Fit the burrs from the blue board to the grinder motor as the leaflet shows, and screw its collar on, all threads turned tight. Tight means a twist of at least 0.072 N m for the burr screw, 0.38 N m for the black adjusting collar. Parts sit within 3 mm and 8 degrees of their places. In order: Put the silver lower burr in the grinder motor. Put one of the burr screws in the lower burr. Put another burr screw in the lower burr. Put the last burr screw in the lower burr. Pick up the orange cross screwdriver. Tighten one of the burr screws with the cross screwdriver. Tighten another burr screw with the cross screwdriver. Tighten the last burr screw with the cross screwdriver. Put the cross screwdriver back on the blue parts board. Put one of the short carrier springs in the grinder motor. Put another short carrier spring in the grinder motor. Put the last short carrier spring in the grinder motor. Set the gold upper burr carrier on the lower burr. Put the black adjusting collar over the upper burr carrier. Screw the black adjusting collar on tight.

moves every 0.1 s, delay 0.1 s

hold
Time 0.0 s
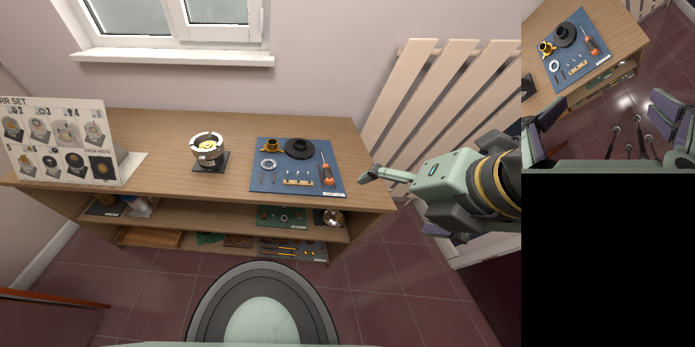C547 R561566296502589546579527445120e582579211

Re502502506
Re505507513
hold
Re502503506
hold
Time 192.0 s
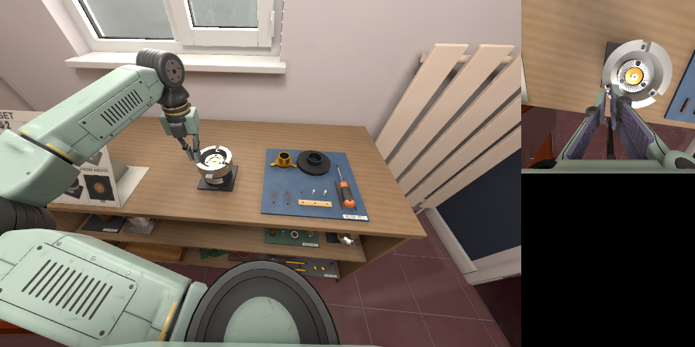C547 R447592356500600500600500508007e417549273

R500508501
R500507500
R500507500
R500506500
R500505500
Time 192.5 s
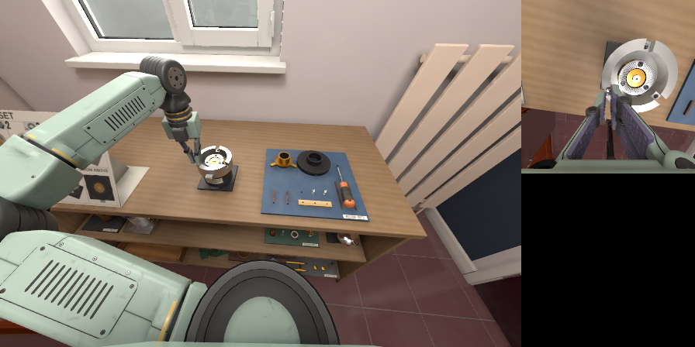C547 R447596356500600500600500508007e417551273

R500503500
hold
R500501500
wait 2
R500500500500500500510
R500500500500500500507
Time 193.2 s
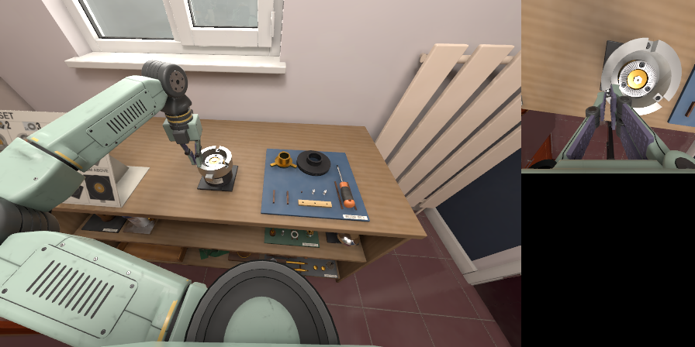C547 R447597356500600500600500508007e416552273

hold
hold
hold
hold
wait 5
R503493499
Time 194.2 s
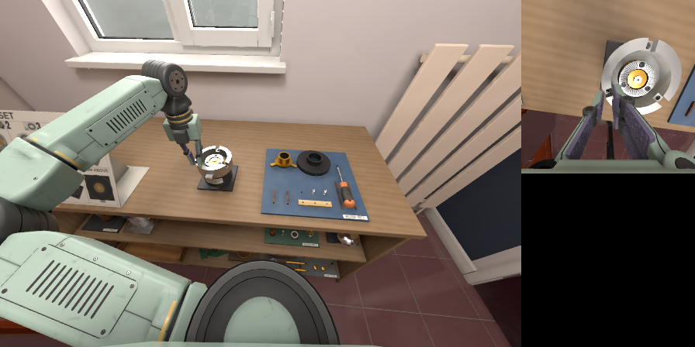C547 R447597356500600500600500508014e416551273

R507486499
R519485497
R534490495
R548497494
R558501492500500500503
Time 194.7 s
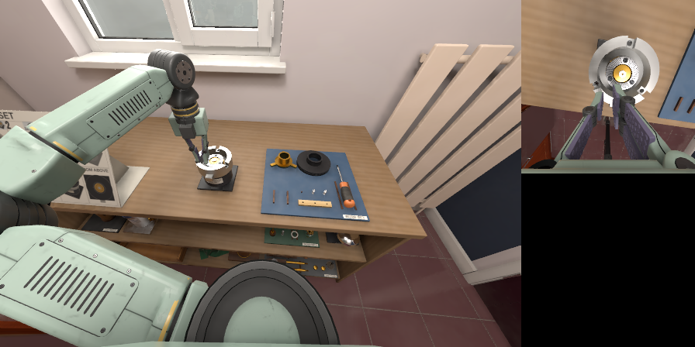C547 R456592355500600500600500508014e418548275

R562506491
R561509491500499499504
R561512492
R563513491
R562514491e520509541
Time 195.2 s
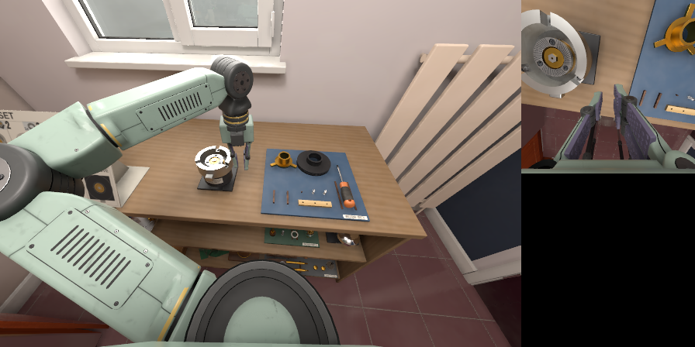C547 R488595350500600500600500509018e425543287

R562514491e522516545
R562516492
R562517492
R561518491e538503540
R559519491e539517542
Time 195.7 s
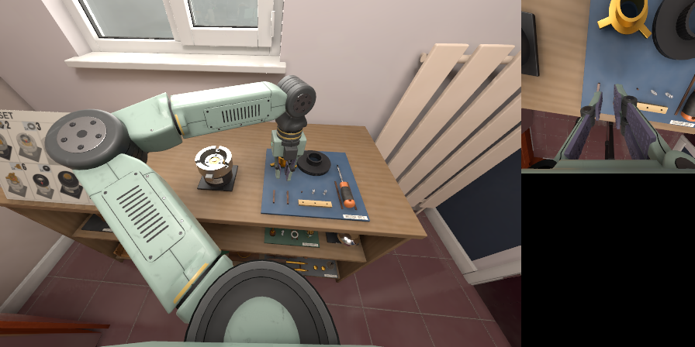C547 R522603346500600500600500509018e439544309

R550519493e535518535
R539518495
R526516497
R514513499
hold
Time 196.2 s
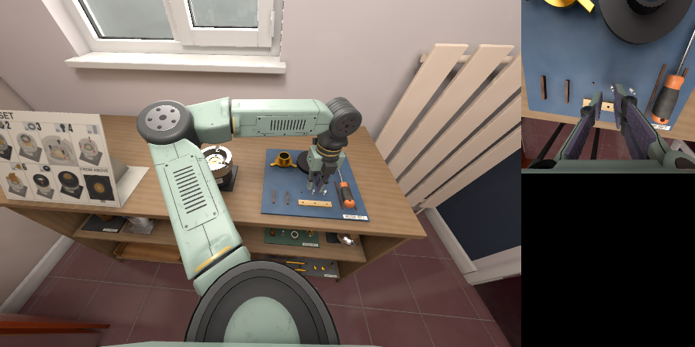C547 R546613342500600500600500509018e457550325

R501501500
hold
hold
hold
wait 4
R500503500
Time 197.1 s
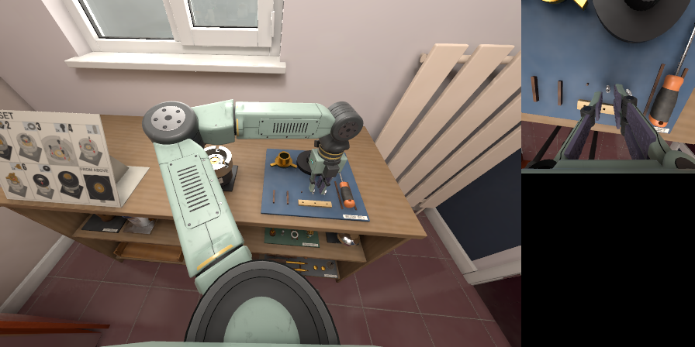C547 R547615342500600500600500509018e458551326

R500506500
R500507500
R500506500
R500505500
R500503500
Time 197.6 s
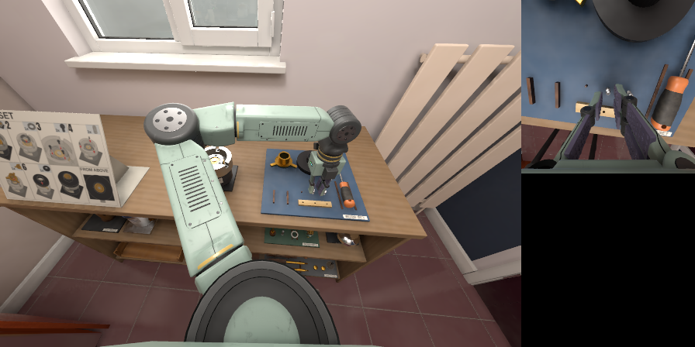C547 R547618342500600500600500509018e458552326

hold
hold
R500500500500500500482
hold
hold
hold
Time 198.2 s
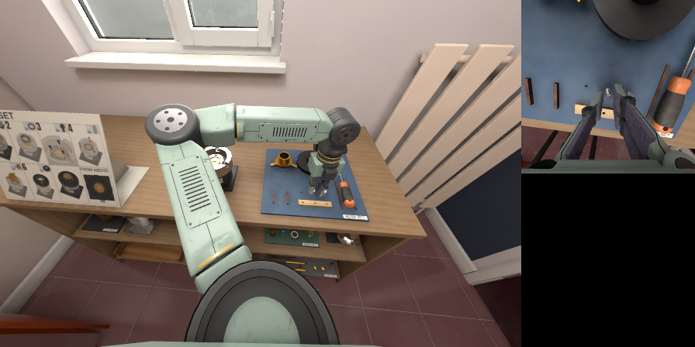C547 R547618342500600500600500509013e458552327

hold
hold
hold
hold
hold
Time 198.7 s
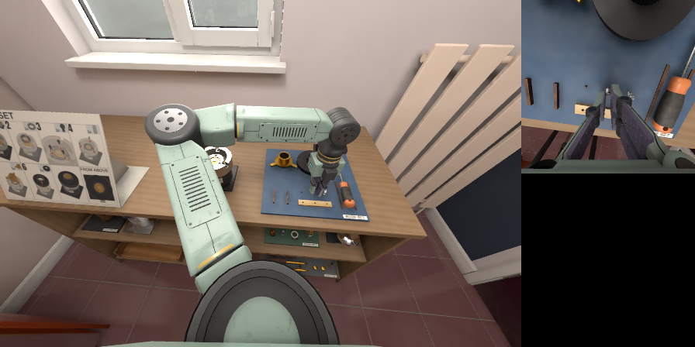C547 R547618342500600500600500509007e458552327

hold
R500493500
R498487499
R497483500
R493483501
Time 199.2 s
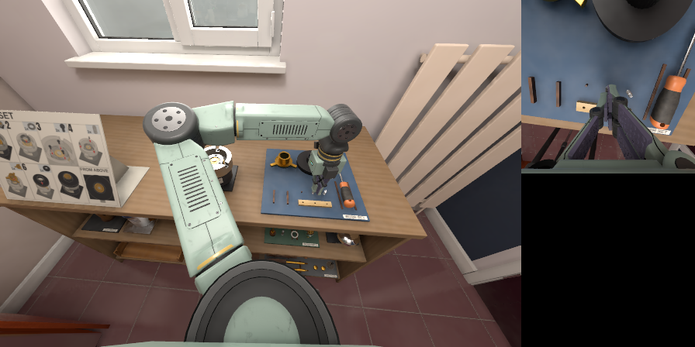C547 R547615342500600500600500509000e458551326

R494490501
hold
hold
R503505499500500500518
R506509499
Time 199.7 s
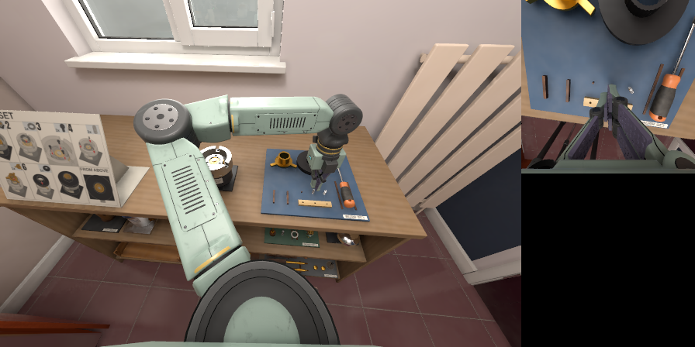C547 R545611342500600500600500509000e456549324

R506510499
R504509499
R501505499
R500502500
hold
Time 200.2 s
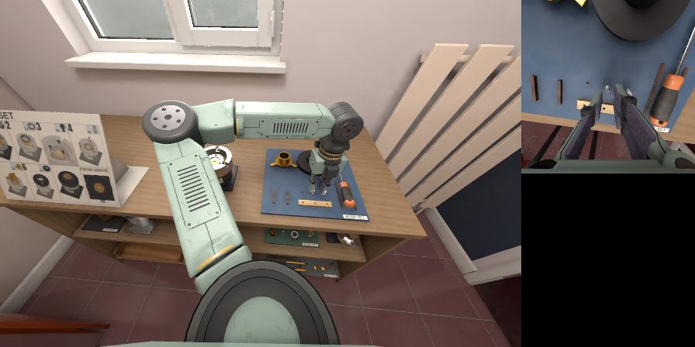C547 R548615341500600500600500509018e458550326

hold
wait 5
R500503500
R499505500
R499506500
R500506500
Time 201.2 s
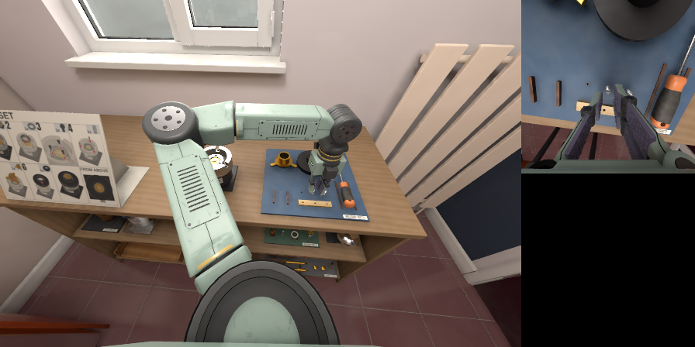C547 R547617341500600500600500509018e458551326

R500505500
R500503500
hold
hold
R500500500500500501482
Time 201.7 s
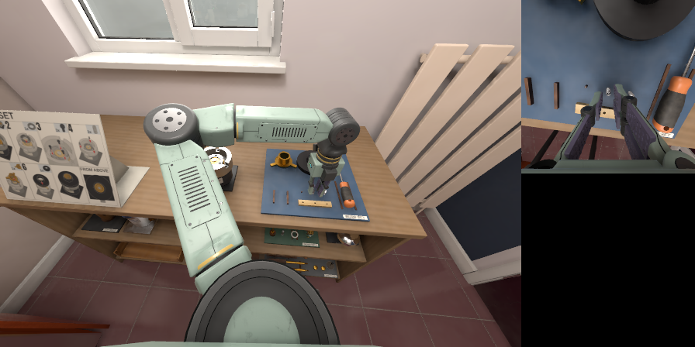C547 R547618342500600500600500509018e458552326

hold
R500500500500500500500
hold
hold
hold
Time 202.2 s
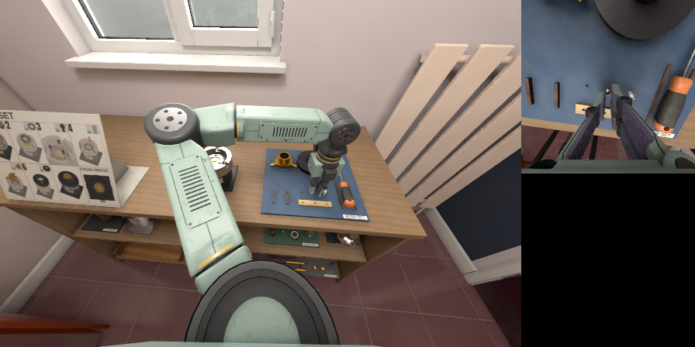C547 R547618342500600500600500509007e458552326

hold
hold
R500499500
R500497500
R500495500
R500493500
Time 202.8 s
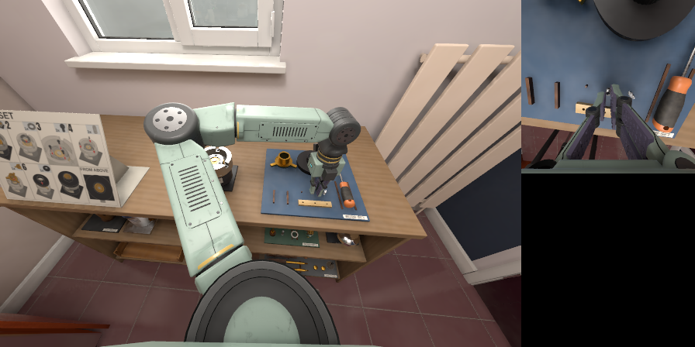C547 R547618341500600500600500509007e458551326

R500489500
R498485501
R490484502
R480483503
R467482505
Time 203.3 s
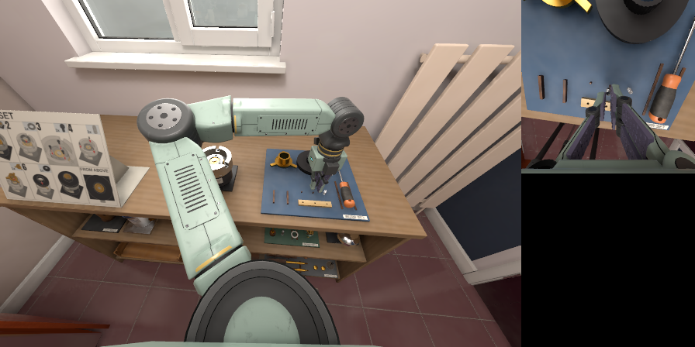C547 R545611342500600500600500509007e457549324

R455481507
R447481509
R442481509e463504467
R440481510e465506466
R440483510
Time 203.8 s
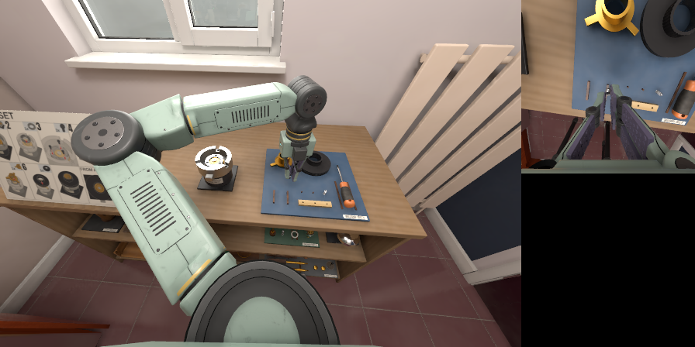C547 R521601346501600500600499509007e438548310

R441485510
R441485510
R441486510
R443488509e487491468
R452493508e491489473
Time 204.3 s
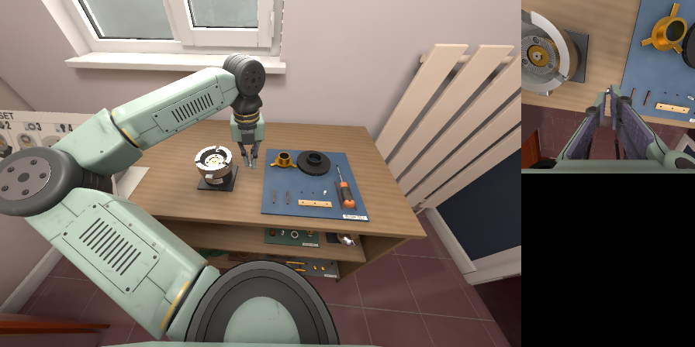C547 R489593351501600500600499509007e424551291

R460497507
R476503505
R488506502500500501500
R496504501
hold
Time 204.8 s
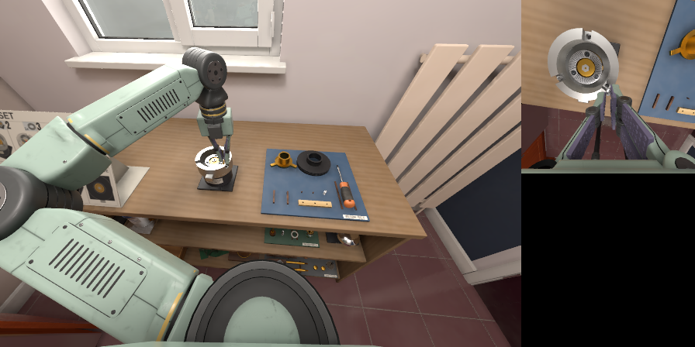C547 R471592354500600500600500509007e420550282

hold
hold
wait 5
R500504500
R500507500
R500508500
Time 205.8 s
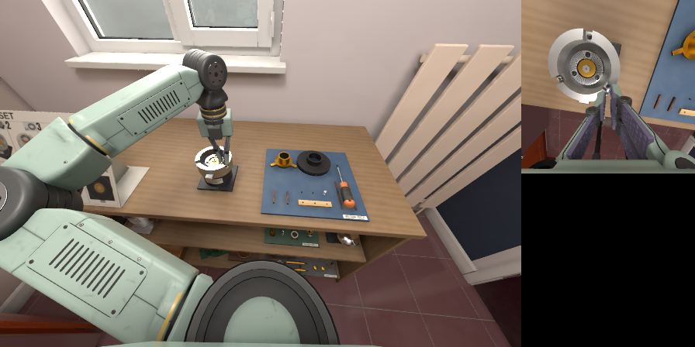C547 R471593354500600500600500509007e420550282

R500507500
R500506500
R500506500
R500505500
R500504500
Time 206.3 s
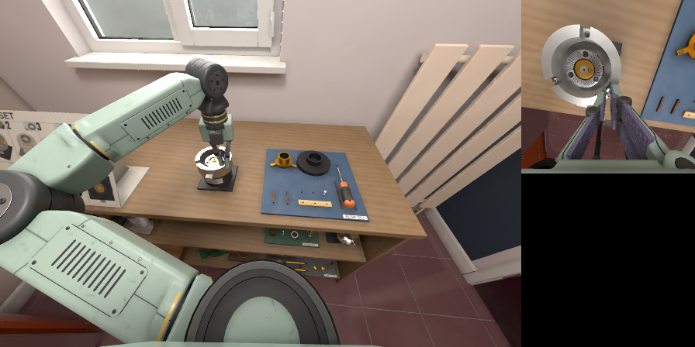C547 R471596354500600500600500509007e419552282

hold
hold
hold
R500501500500500500510
R500501500500500500507
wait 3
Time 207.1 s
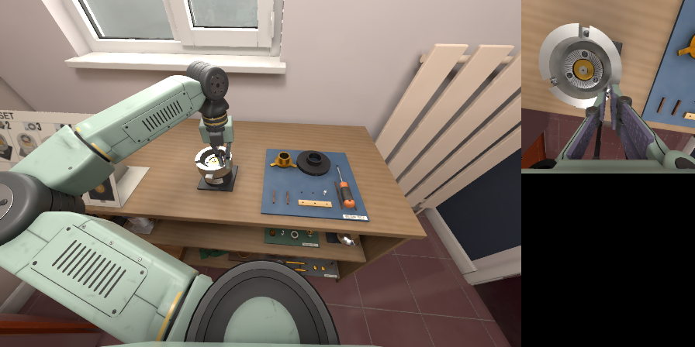C547 R471597354500600500600500509007e419552282

R501501500
hold
hold
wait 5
R502495499
R505488499
